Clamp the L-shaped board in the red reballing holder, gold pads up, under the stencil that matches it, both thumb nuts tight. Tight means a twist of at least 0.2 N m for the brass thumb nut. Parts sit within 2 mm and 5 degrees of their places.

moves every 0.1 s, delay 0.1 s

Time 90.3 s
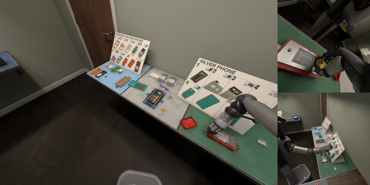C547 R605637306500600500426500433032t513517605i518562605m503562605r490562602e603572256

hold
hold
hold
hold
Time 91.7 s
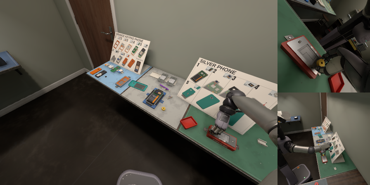C547 R605637306500600500443499418020t513523605i518557605m503554606r490553602e602573259

Rt500510497i499493498m501497498
Rt501514496i499491498
R499499500t501512497i500493499
R499499500500504500500t502513496i500492498m500496498
R499499500500516500500m500495498
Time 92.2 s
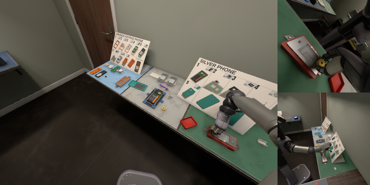C547 R605637306500600500443499418018t512525604i518556605m504555605r490549602e602573259

R499499499500533500500
R499499499500550499500
R500499499500563499500i499491498
R500499499500571500500t502514496
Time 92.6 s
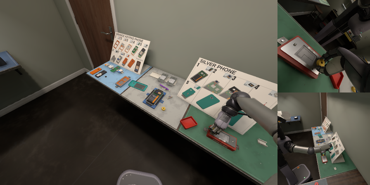C547 R605637306500600500419500441017t513525604i518556605m503554605r490549602e604573254

R500499499501574500500
R500499499501576501500t502515495i499490497
R499499499501576501500t502517494i499489496m500494498
R499499499501576501500
